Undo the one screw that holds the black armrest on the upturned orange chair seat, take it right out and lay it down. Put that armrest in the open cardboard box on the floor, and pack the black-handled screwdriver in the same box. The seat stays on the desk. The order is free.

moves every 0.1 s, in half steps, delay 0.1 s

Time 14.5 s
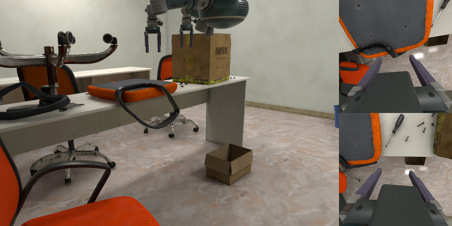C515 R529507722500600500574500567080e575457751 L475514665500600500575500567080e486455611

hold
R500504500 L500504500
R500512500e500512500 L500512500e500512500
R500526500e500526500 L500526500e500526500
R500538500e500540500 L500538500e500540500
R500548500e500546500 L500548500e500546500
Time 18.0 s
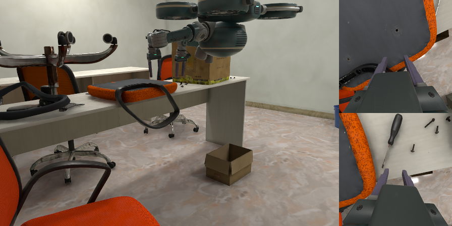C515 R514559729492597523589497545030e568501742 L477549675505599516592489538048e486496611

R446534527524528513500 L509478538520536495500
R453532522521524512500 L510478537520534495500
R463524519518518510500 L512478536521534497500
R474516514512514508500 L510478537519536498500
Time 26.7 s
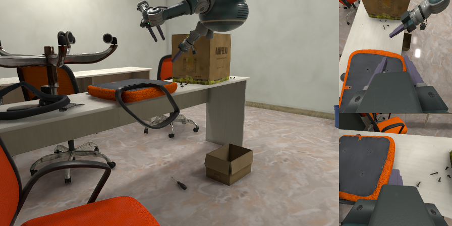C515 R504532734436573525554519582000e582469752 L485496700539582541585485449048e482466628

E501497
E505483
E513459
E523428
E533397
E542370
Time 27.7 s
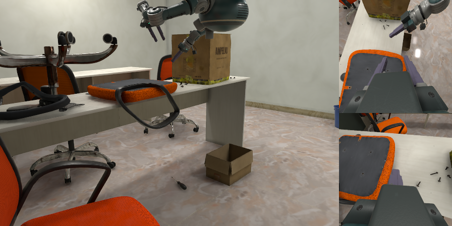C515 R504532734436573525554519582000e582469752 L485496700539582541585485449048e482466628

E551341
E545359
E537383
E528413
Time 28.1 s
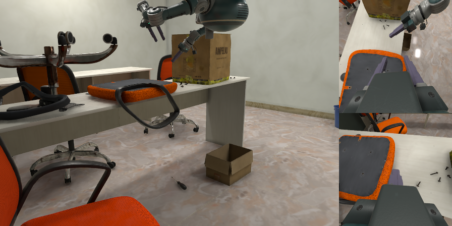C515 R504532734436573525554519582000e582469752 L485496700539582541585485449048e482466628

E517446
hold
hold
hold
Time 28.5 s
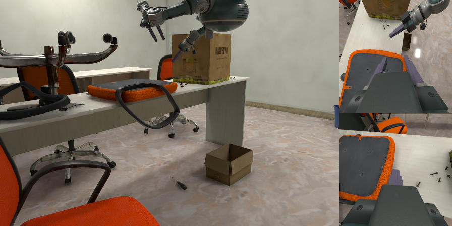C515 R504532734436573525554519582000e582469752 L485496700539582541585485449048e482466628

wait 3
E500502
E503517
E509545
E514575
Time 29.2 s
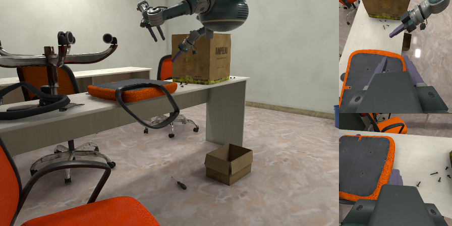C515 R504532734436573525554519582000e582469752 L485496700539582541585485449048e482466628

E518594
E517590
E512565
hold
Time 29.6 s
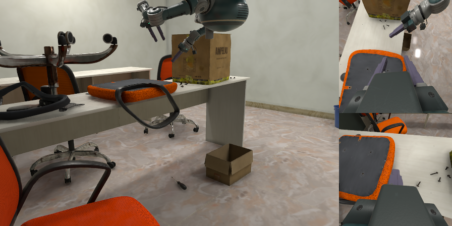C515 R504532734436573525554519582000e582469752 L485496700539582541585485449048e482466628

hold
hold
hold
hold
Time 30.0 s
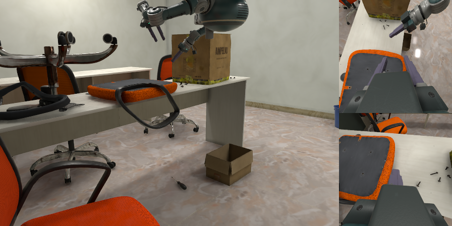C515 R504532734436573525554519582000e582469752 L485496700539582541585485449048e482466628

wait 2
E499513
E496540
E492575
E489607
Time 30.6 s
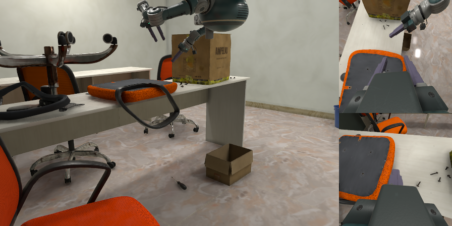C515 R504532734436573525554519582000e582469752 L485496700539582541585485449048e482466628

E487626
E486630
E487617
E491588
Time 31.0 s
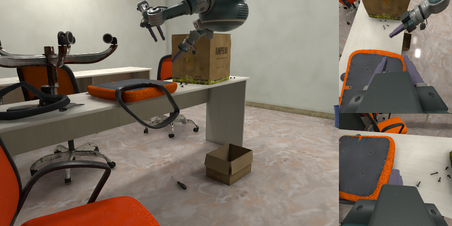C515 R504532734436573525554519582000e582469752 L485496700539582541585485449048e482466628

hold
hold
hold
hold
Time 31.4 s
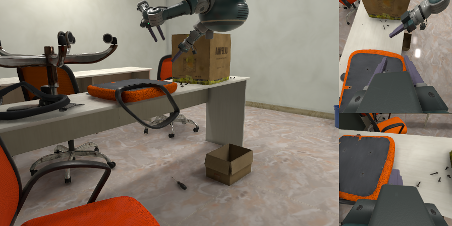C515 R504532734436573525554519582000e582469752 L485496700539582541585485449048e482466628

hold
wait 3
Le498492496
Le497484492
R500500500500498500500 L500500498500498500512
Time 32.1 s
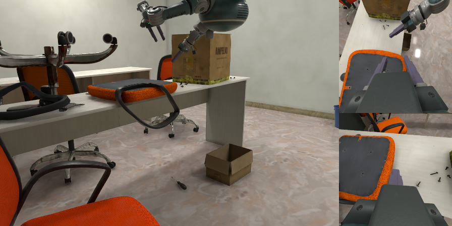C515 R504532734436573525554519582000e582469752 L485496700539582541585485449048e482465627

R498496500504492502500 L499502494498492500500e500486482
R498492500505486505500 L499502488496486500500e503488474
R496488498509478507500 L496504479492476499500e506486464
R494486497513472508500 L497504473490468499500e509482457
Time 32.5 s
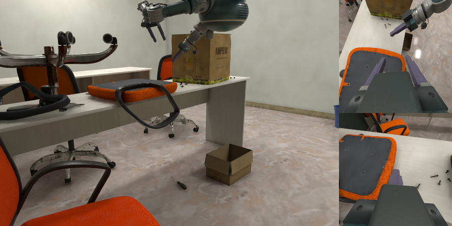C515 R503531734432570522546517587000e583468754 L484496698535583542589484458060e482462622

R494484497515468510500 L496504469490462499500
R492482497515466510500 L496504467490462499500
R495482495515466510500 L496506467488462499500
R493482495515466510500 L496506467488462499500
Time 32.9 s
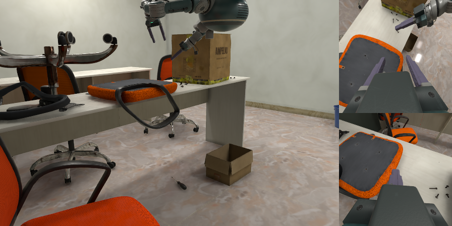C515 R502527733424564512524510597000e587465757 L484497691525586544597481484060e485457613

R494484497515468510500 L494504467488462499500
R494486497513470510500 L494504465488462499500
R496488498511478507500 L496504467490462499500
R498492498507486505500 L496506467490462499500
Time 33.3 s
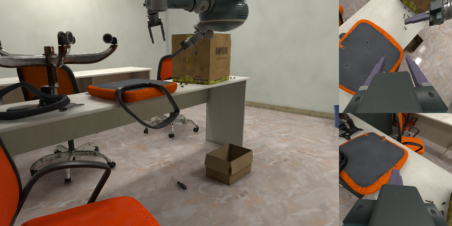C515 R501524732419558502503501600000e590464759 L483498685513590542597480511060e488450606

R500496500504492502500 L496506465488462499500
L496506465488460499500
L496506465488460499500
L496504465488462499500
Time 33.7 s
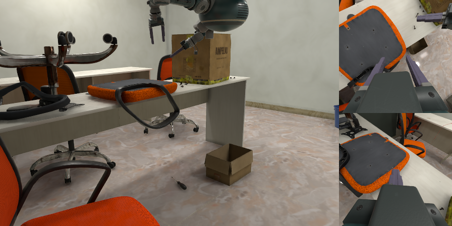C515 R501524732418557500500500600000e591463759 L482499678503593537590481539060e492443601

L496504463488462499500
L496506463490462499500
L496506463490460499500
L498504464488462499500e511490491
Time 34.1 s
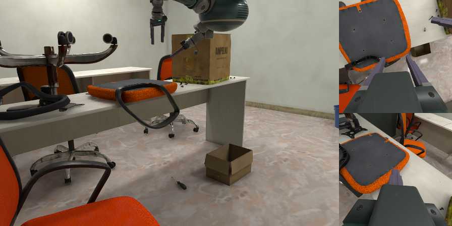C515 R501524732418557500500500600000e591463759 L481500671495595530577484562060e495438598

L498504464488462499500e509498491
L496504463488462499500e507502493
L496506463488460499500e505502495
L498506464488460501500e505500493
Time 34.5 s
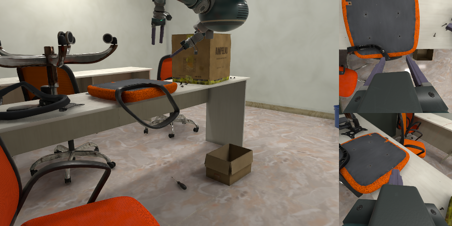C515 R501524732418557500500500600000e591463759 L480501663489597520557490582060e497437597

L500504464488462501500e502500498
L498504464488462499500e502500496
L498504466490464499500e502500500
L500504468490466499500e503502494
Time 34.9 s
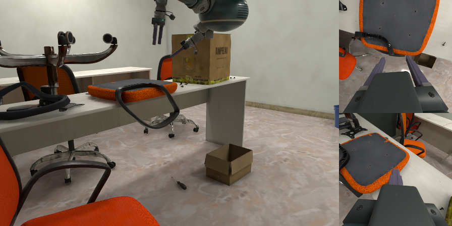C515 R501524732418557500500500600000e591463759 L480502656485598509534496594060e498437596

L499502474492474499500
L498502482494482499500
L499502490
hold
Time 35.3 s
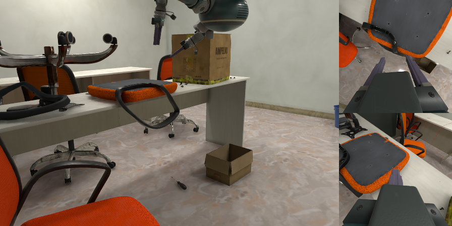C515 R501524732418557500500500600000e591463759 L480503652485599503520500598060e498437596

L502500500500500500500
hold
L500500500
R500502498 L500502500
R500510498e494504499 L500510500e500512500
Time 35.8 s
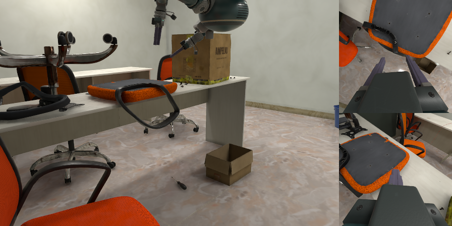C515 R501524732418557500500500600000e591463759 L480503652485599503520500598060e498437596

R500522500e494516499 L500522500e498526500
R500536502e496532500 L500536500e500536500
R500546500e500546500 L500546500e500542500
R500556500e500556498 L500556500e498548502
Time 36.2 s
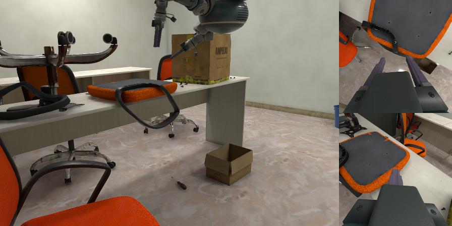C515 R501529732418557500500500600000e590469759 L480508652485599503520500598060e498443596

R500554500e500552498 L500554500e498548502
R500548500e500548498 L500548500e498544502
R500538500e500538500 L500538500e500540500
R500536500e500536500 L500534500e500538500
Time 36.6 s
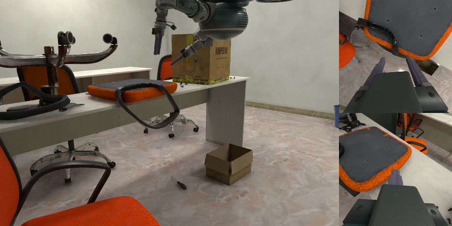C515 R501540732418557500500500600000e591479759 L480518652485599503520500598060e498452596

R500536500e500536500 L500536500e500536500
R500536500e500536500 L500536500e500534500
R500536500e500536502 L500536500e500534502
R500540500e500540502 L500540500e500540500
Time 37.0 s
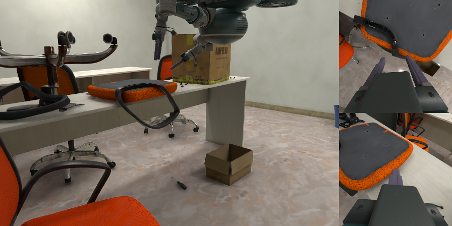C515 R501547732418557500500500600000e590486759 L480525652485599503520500598060e498459596

R500544500e500544500 L500544500e500546500
R500542500e500542500 L500542500e500544500
R500542500e500542500 L500542500e500542500
R500540500e500540500 L500540500e500542500
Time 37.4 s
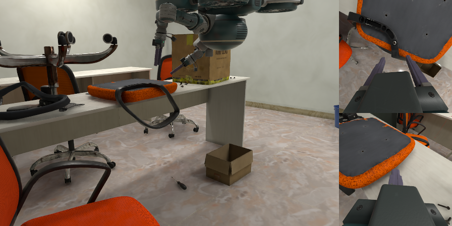C515 R501555732418557500500500600000e590495759 L480534652485599503520500598060e498468596

R500540500e500540500 L500540500e500540500
R500536500e500538500 L500536500e500538500
R500536500e500536502 L500536500e500538500
R500540500e500540502 L500540500e500542500
